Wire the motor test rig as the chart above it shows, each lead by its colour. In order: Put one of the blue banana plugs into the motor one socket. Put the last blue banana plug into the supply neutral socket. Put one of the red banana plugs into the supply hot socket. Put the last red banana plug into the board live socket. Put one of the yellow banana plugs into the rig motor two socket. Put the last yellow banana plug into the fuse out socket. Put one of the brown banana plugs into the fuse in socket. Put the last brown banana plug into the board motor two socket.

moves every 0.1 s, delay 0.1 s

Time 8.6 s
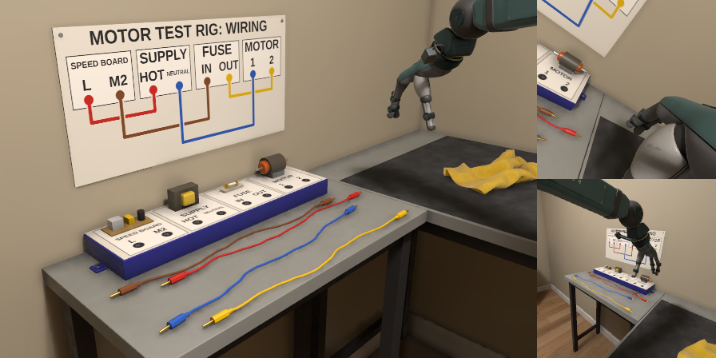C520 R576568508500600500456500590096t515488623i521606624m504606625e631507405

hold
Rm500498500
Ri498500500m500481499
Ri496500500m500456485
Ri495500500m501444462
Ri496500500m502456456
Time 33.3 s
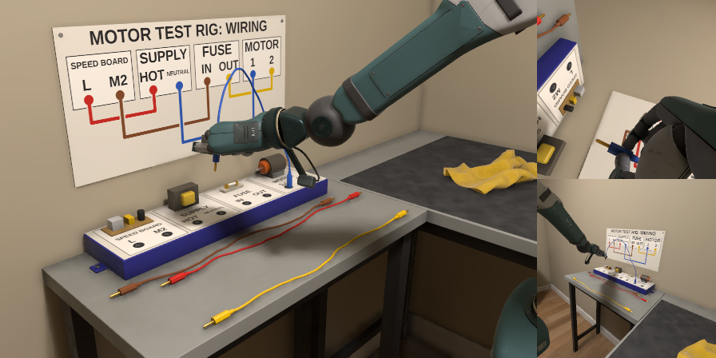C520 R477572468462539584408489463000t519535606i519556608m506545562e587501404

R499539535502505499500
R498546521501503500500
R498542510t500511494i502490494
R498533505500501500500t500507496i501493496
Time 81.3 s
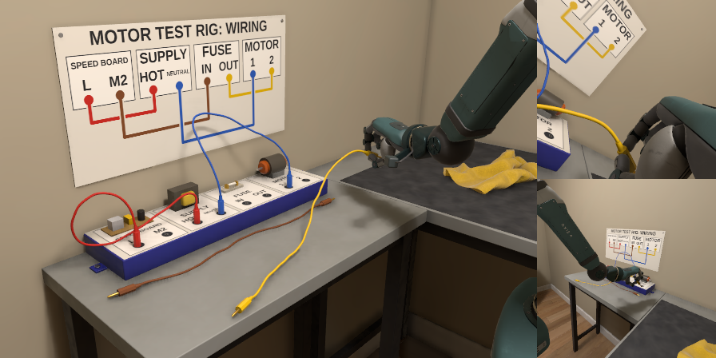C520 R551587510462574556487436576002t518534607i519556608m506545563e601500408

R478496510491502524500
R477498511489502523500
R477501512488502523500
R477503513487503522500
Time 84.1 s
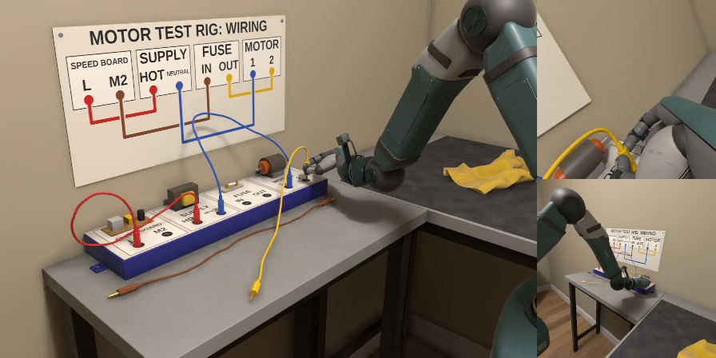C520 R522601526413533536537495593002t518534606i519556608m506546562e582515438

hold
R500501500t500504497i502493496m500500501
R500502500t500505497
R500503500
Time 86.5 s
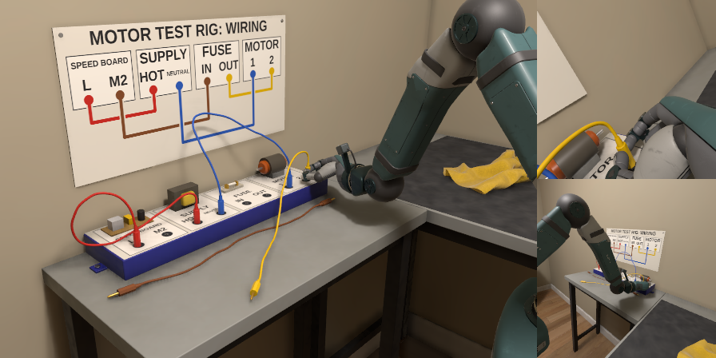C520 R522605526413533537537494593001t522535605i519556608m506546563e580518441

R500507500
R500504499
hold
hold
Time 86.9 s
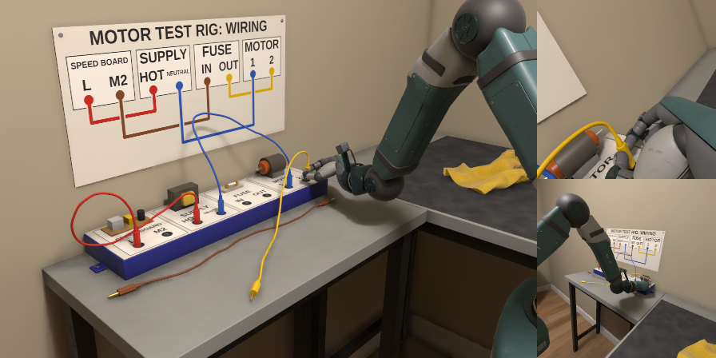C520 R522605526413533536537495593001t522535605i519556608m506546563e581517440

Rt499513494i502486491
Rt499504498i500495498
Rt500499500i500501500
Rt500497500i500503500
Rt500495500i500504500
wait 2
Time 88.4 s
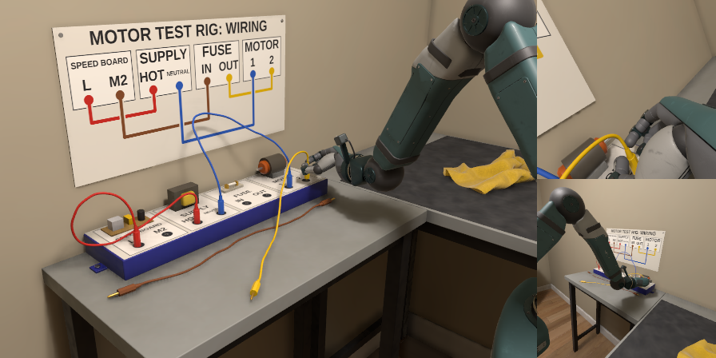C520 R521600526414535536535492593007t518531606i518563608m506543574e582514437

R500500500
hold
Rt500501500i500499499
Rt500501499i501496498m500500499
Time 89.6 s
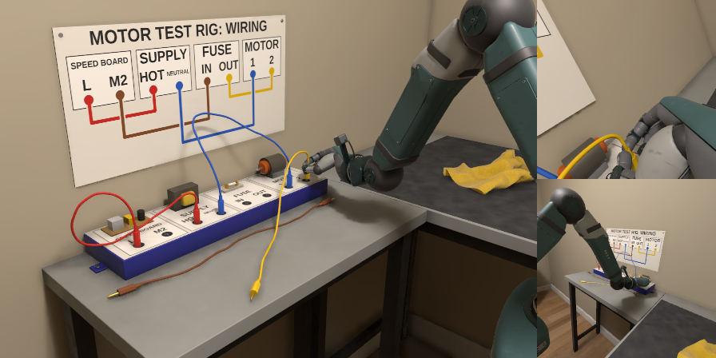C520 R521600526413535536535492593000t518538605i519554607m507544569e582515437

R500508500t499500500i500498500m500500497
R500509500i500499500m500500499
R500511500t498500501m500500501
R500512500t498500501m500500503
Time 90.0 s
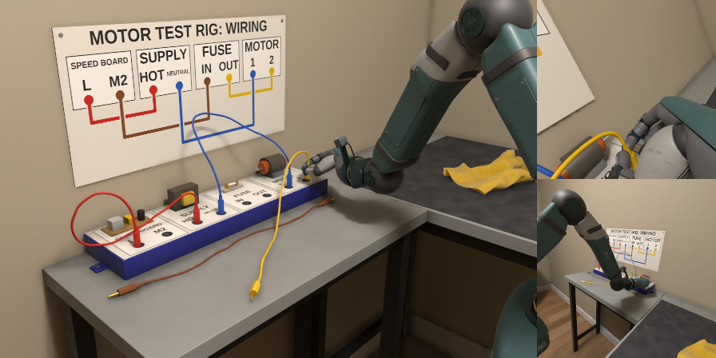C520 R521602526413535536535491593000t520537605i519554607m507544567e581516438

R500512500
Rt497499501i500500501m500500503
R499508500
R499504500t498499501
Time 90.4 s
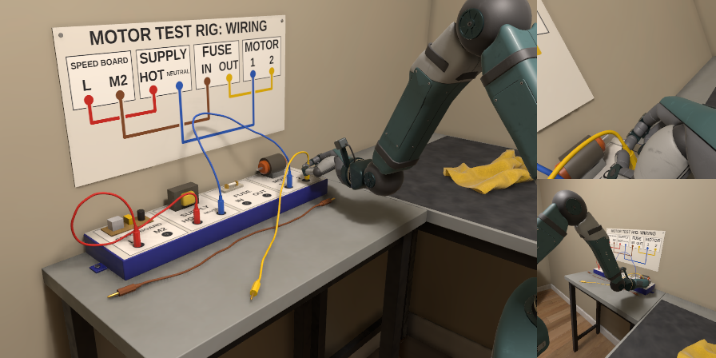C520 R521602526414535536535491593000t521537606i519555607m507543570e581516439

R500499500t499500500i500499500m500500499
R500497499t501499499i500501499
R500497500t501497500i500503499
Rt501496500i500504499
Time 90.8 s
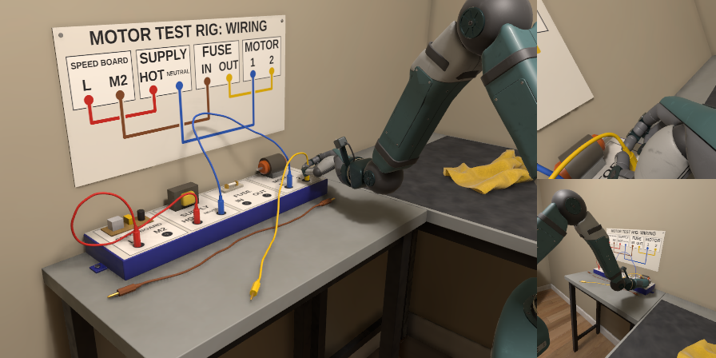C520 R521602526414536536535492593000t520536606i519556608m507543570e582515438

R500499500t500497500
Rt499498500i499504500m500500502
Rt498499500m500500503
Rt497499501i499503501m500500504
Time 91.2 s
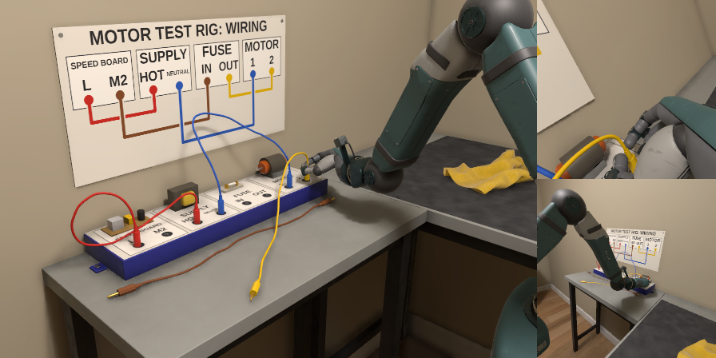C520 R521601526414535536535492593004t520532605i519560607m507543570e582515438

hold
R503499498
R506497497500501500500
R510494496m500500501
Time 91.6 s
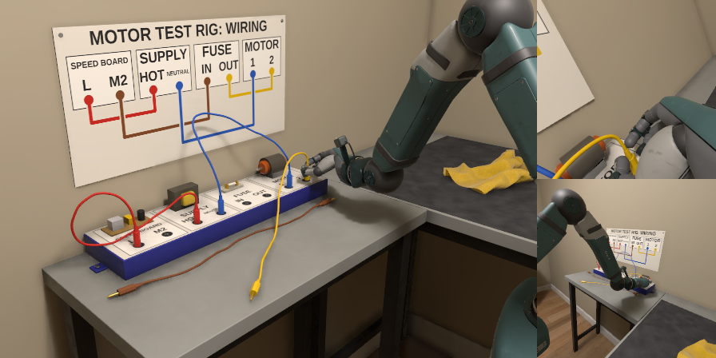C520 R522601526414535536535492593006t518532606i518562608m507543573e582514437

R513493495501501499500t500496500i500503500
R513492496506500496500
R512494497512499491500
R511493499516498486500
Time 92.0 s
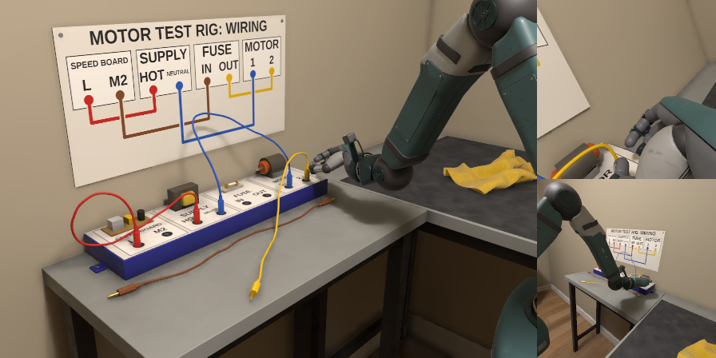C520 R527598524416537539536484592010t518529606i518565608m507543574e585512435

R511491498516498482500
R510489497514498479500
R509489495512498478500
R505488492509497477500
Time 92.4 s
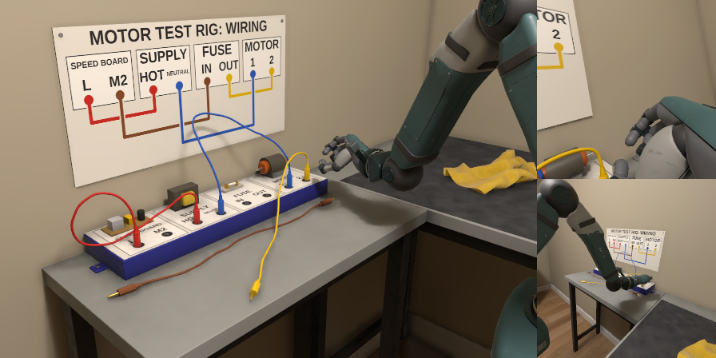C520 R532594523427550546524455586011t518528606i518565608m507543574e588509431

R502487489507495476500
R498487486504494475500
R495489482502492475500
R489489471501490477500
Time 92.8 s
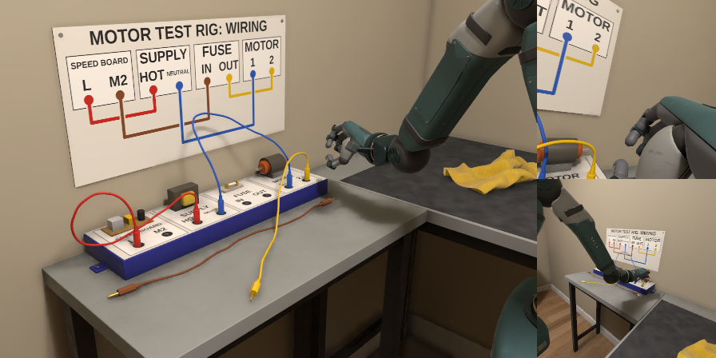C520 R533590518445569546498443582011t518528606i518565608m507543574e593503419

R484489460500487480500
R480490451499486483500
R477492446498485484500
R475495444497484485500
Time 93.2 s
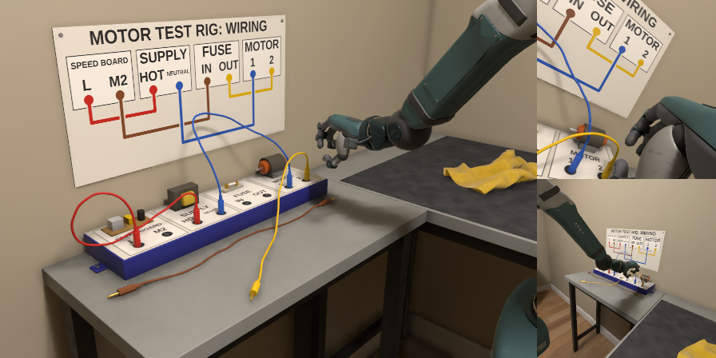C520 R527586500459583537467448579011t518528606i518565608m507543574e600499403

R474497444496483487500
R473499443496483487500
R472501443496482488500
R472502443495482488500
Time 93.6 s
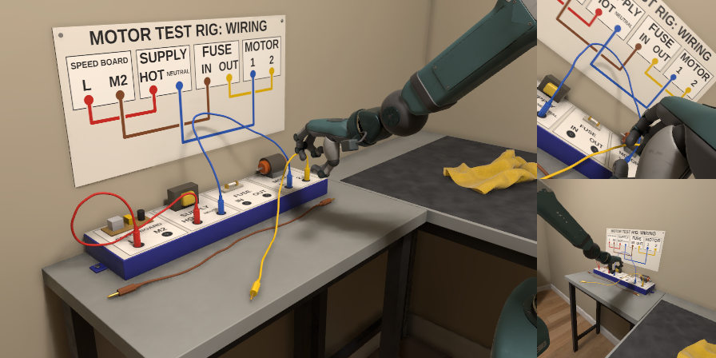C520 R518585476470592525438461569011t518528606i518565608m507543574e606498394

R472504443495482488500
R472506442495482488500
R471509442494483489500
R472514443494484489500
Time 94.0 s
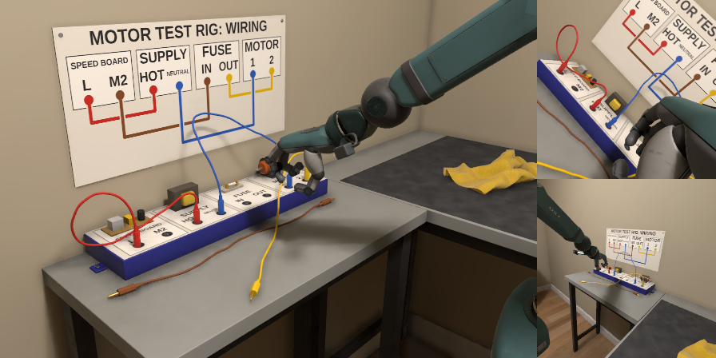C520 R507588452482598513417478551011t518528606i518565608m507543574e606498393

R473520445495484489500
R476530453495487489500
R481538463496490490500
R488539477497494495500
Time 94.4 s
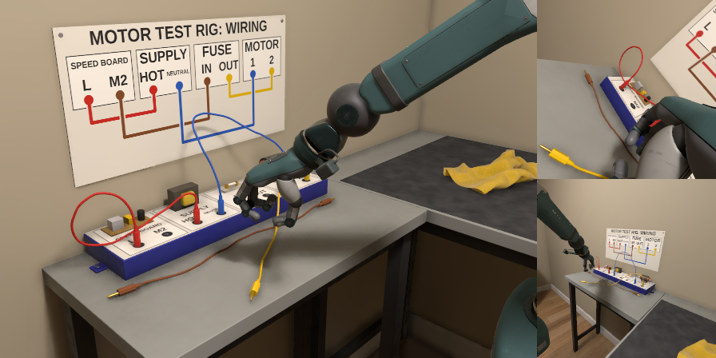C520 R498600431499600503405498531011t518528606i518565608m507543574e595499398

R494533488
R498519495499500500500
hold
hold
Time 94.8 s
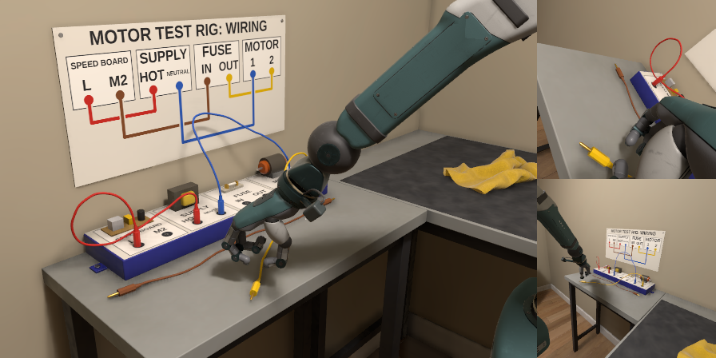C520 R496609428501600502405500530011t518528606i518565608m507543574e589500399

hold
R500511499
R499521498
R499523498
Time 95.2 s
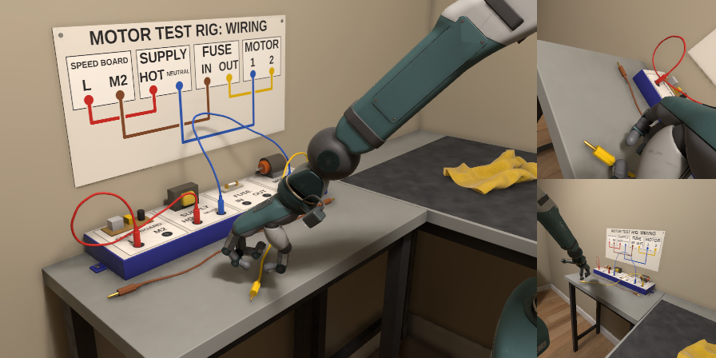C520 R496615427501600502404500530011t518528606i518565608m507543574e586501400

R500520498
R500513499
R499507500500500500500t499505500i500495500
hold
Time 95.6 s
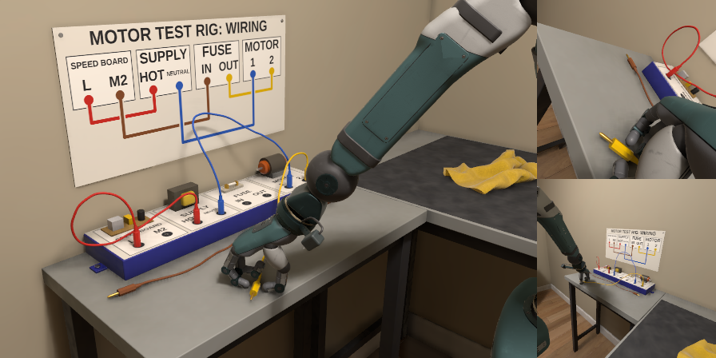C520 R496620427500600502404500530010t518529606i518564607m507543574e581502402

hold
Ri500496500
Rt500502500i500496500
Ri501496500
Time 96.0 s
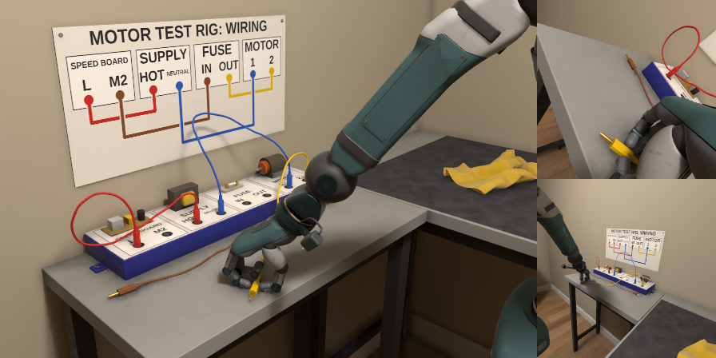C520 R496620427500600502404500530003t517533606i518560607m507543574e581503402

Rt501503500i501496501
Rt501500499i500499500
Rt501505497i501495497m500500497
Rt501509495i501491495
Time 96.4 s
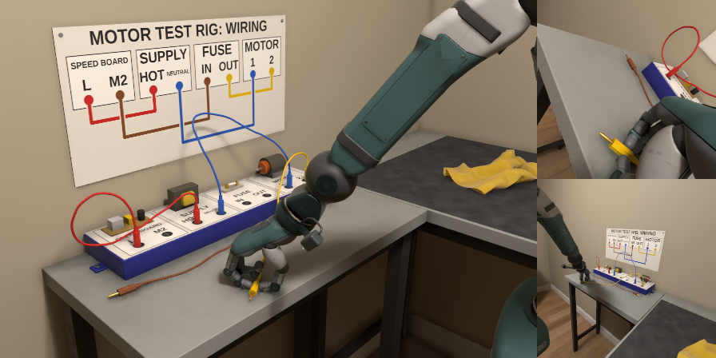C520 R496620427500600502404500530002t518534606i519558607m507543574e581503402

Rt501511495i502491495m500500497
R501501500496505501500t501511495i502490496m500500497
R502500501493511503500m500500497
R501500501491514504500m500500497
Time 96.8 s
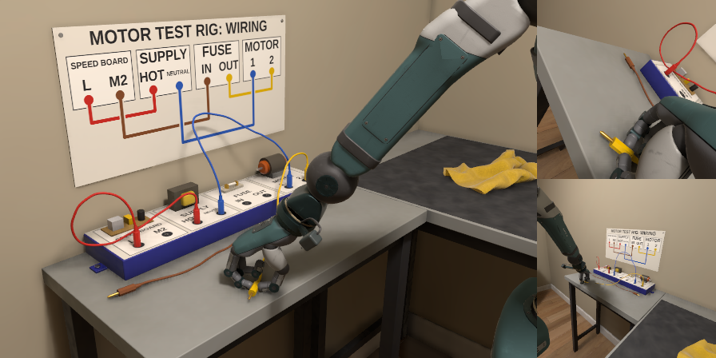C520 R496620426498600497407499537000t518536605i520557607m507543570e581502402

R501500501491514504500i501490495m500500497
R501501501491514504500
R501501500491514505500m500500497
R501501500491514506500
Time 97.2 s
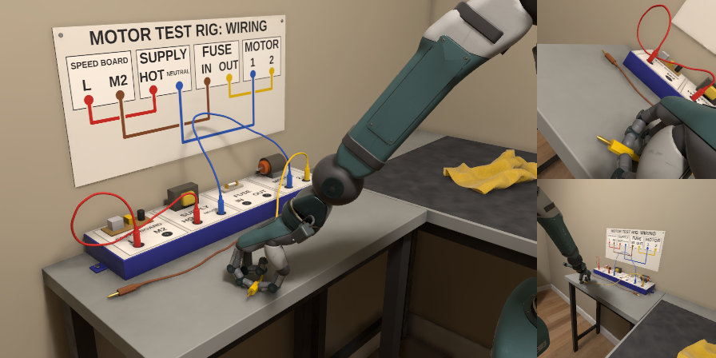C520 R496620426489598484417500556000t517536605i521557607m507543566e582502402

R501501500491514507500i500490494m500500497
R500501500491514508500
R501501501491514509500
R501502500491514510500t503510495m500501499
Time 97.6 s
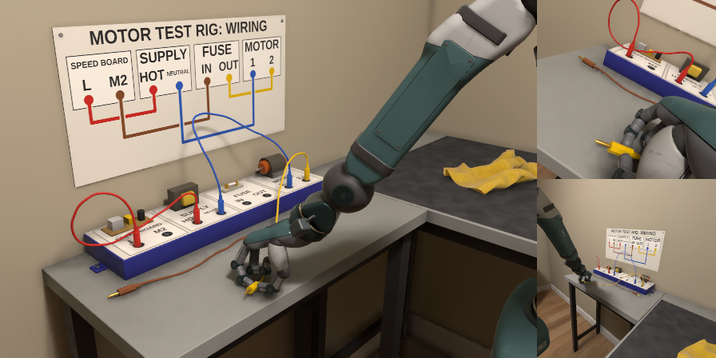C520 R495620426473593475430500572000t516536605i522557607m507543564e582502402

R501502500491513510500t503507497i499492496
R501503500494508506500t501502499i499497499
Rt500499500i500501500m500499501
R500504500t500497500i501503500
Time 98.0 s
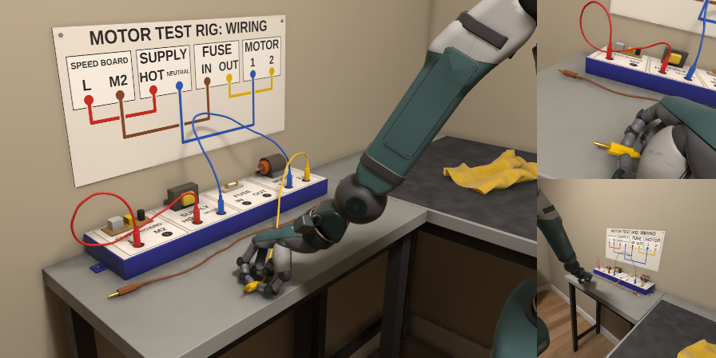C520 R495619426461588471440500580000t516536605i521558608m507544563e582502403

R500505500500500500500t501501501i498499499m499499511
Rt502505500i498493497m499500508
Rt502510498i499488495m500501503
R500504500500500500500t502511496i501487494m500500497
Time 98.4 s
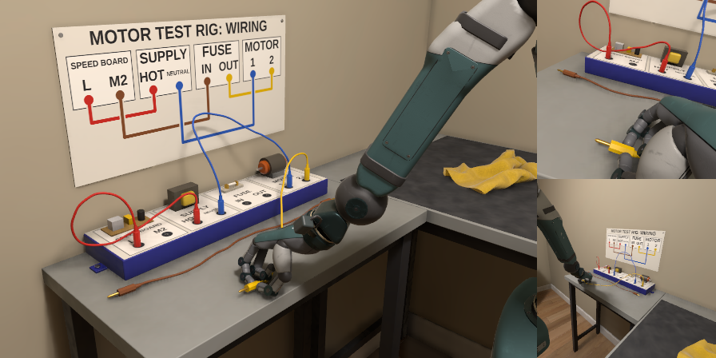C520 R495620426461587471440500580000t518536605i519558607m506543571e581503403

hold
Ri501489495m500500497
Rt500511496m500500497
hold
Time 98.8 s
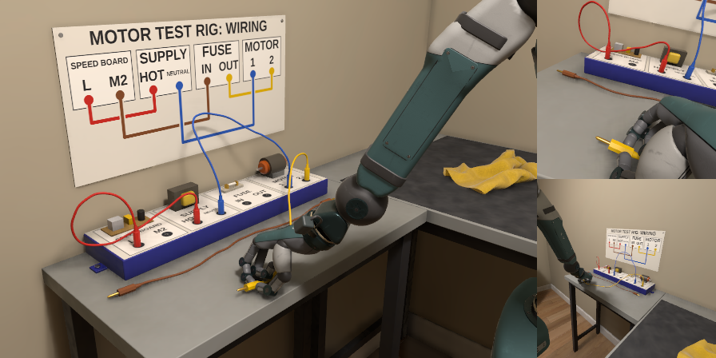C520 R495620426461587471440500580000t518537605i519557607m506543567e581503403

Rm500500497
R500504499
R500499500
R499492500500500500500t500511495m500501499
R494481501502499502500
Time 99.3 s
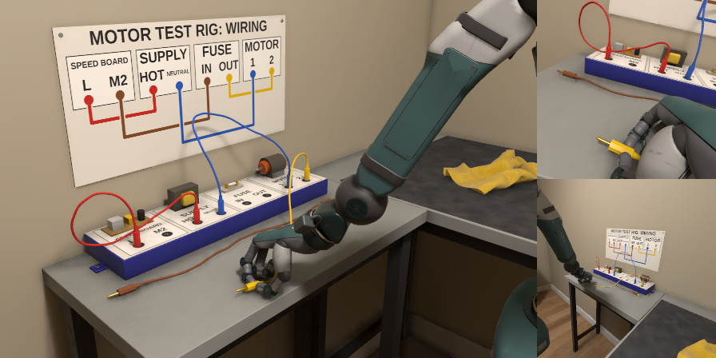C520 R495619426461587471440500580000t517537605i518558608m506543564e583502402

R489473503505497504500
R490472503510494508500
R493473503515491511500
R496474503519491512500
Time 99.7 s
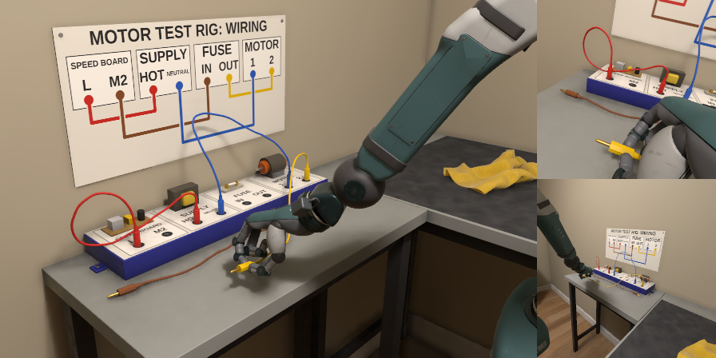C520 R491608427455587478436486575000t516537605i518558608m506544563e589500400

R497474504520491511500
R499474505521492509500i502488493m500501499
R500473507522492508500
R501473509523494506500
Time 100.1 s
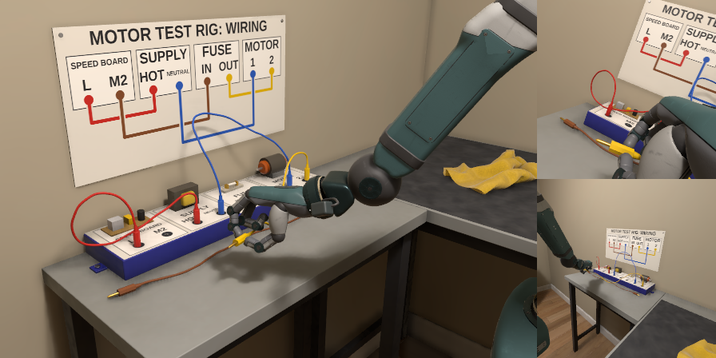C520 R490596430444583498431455557000t516537605i518558608m506545563e595499398

R502474512524495504500
R503474516524496502500
R505476519524498500500
R505478522525499498500
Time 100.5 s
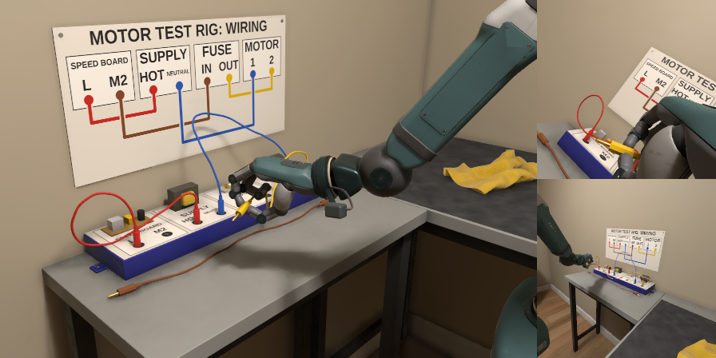C520 R491584437440576522431436532000t516537605i518558608m506545562e600498396

R506481524525500496500
R506483526524501494500
R506485528523502493500
R506488530523502491500
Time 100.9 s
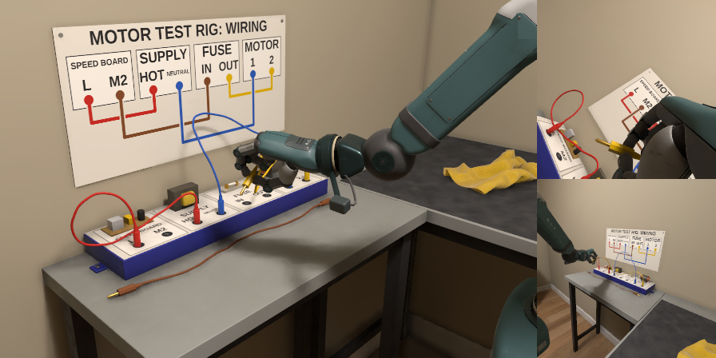C520 R493576448445567549426433507000t516537605i518558608m506545562e603498395

R506490530522502490500
R506492531522503489500
R507494533521503487500
R506496533520503485500t500510494
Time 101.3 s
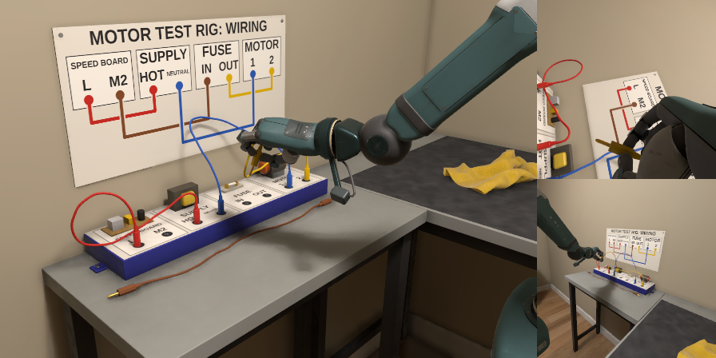C520 R496571462456555571416446490000t516537605i518558608m506545562e602498396

R505498533519502484500
R505500534518502484500
R505501536518502483500
R505504541516502483500
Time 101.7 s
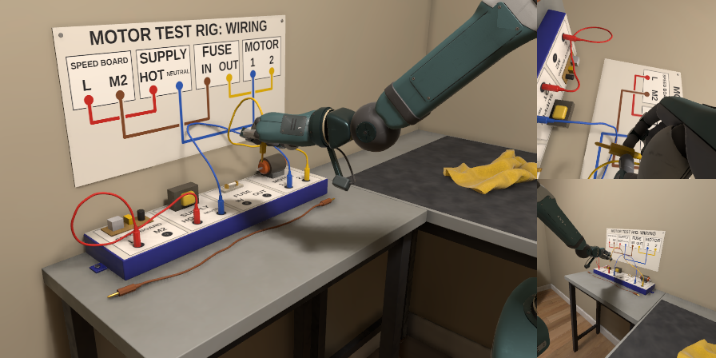C520 R499570477470541586406472481000t514536605i519557607m506545562e598499400

R505510546513504485500
R504519548507505491500
R503529545503506496500
R501539533501505499500
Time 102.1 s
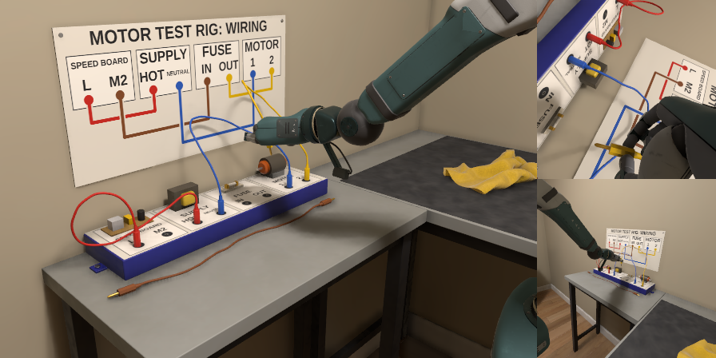C520 R500576497482532593402493484000t514536605i519557607m506545562e588502410

R499546521
R498541510
R498530504
R499516501
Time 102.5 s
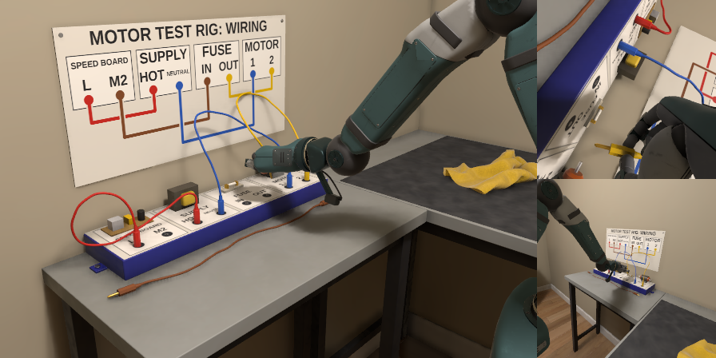C520 R500593505486531594401494487000t514536605i519557607m506545562e577509421

hold
hold
hold
hold
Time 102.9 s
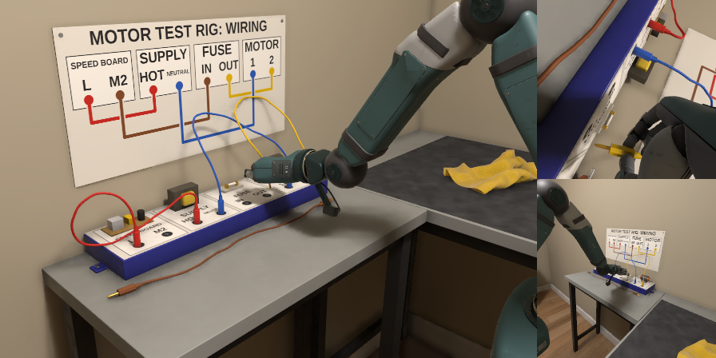C520 R500596505486531594401494487000t514536605i519557607m506545562e576509422

hold
hold
R500501500498501504500
R501502500497502508500
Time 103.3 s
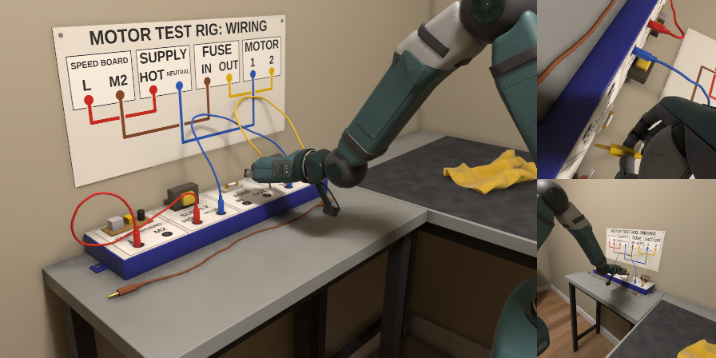C520 R500596505486532594401491488000t514536605i519557607m506545562e576509422

R501503500497502509500
R500503500497502509500
R500504500497502509500
R501504500497501508500
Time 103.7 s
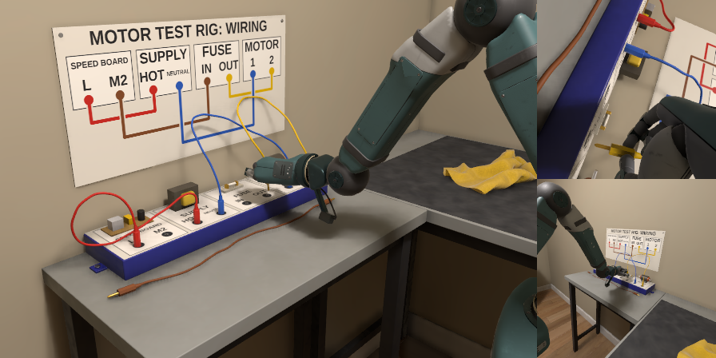C520 R500598505484534593403477491000t514536605i519557607m506545562e574511424

R501504500498501505500
R500505500
R500506500
R500505500
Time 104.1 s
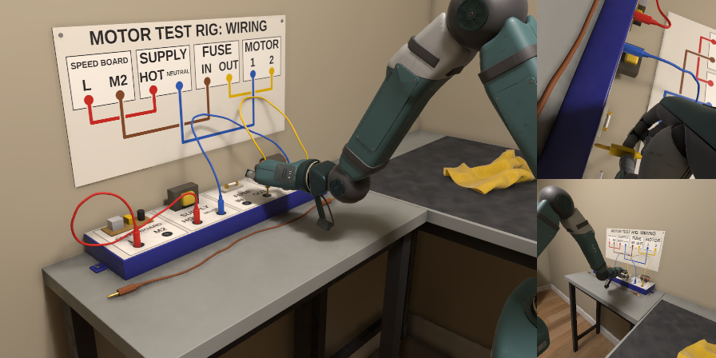C520 R500600505483535592404473493000t514536605i519557607m506545562e573512426

R500503500
hold
hold
R500501499t503513493i503488493
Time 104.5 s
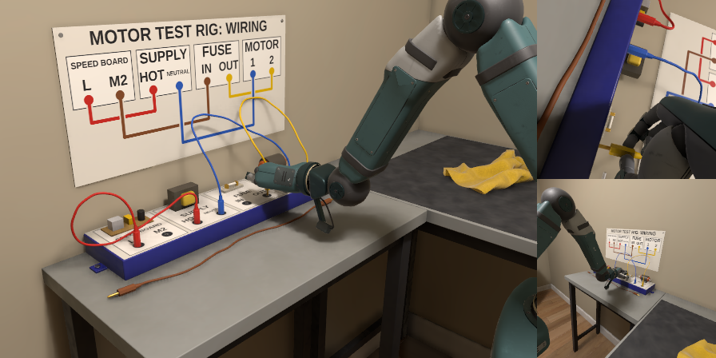C520 R500601505483535592404473493000t514536605i519557607m506545562e573513426

R500502499t503514492i503487492
R500503500i503486492
R500505500
R500506500
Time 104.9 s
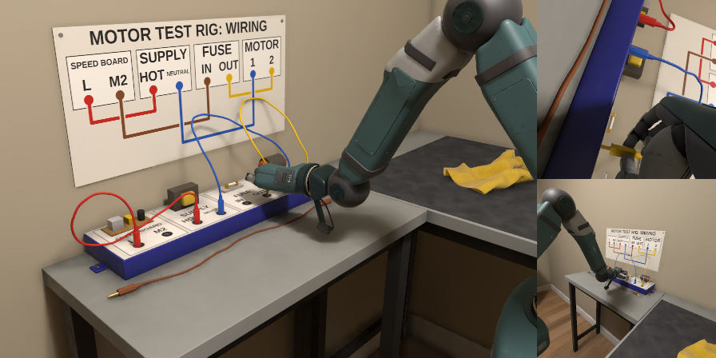C520 R500602505483535592404473492000t513537605i519557607m506545562e572513427

R500506500
hold
hold
hold
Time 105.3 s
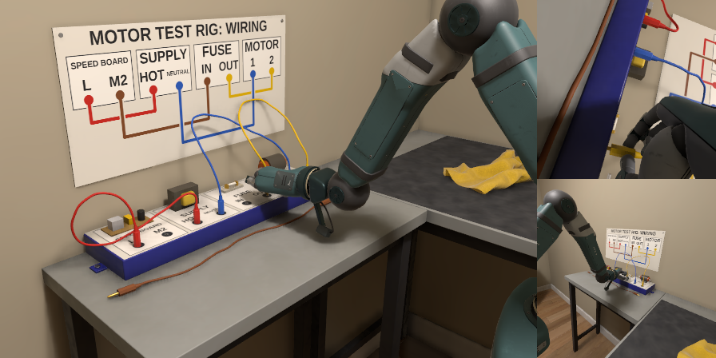C520 R500603505483535592404473492000t513537605i519557607m506545562e571514427

R500502500t504517490i503484490
R500503500i504483489
R501505500t505518489
R501507500
R501510499
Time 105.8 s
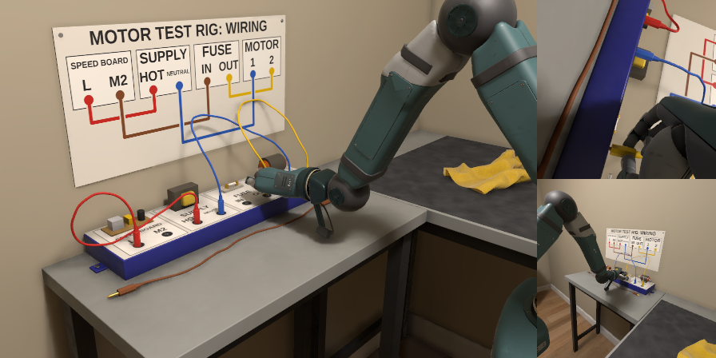C520 R500603505483535592404472492000t512538604i519557607m506545562e571514428

R501512499
R501511500
R500508500
hold
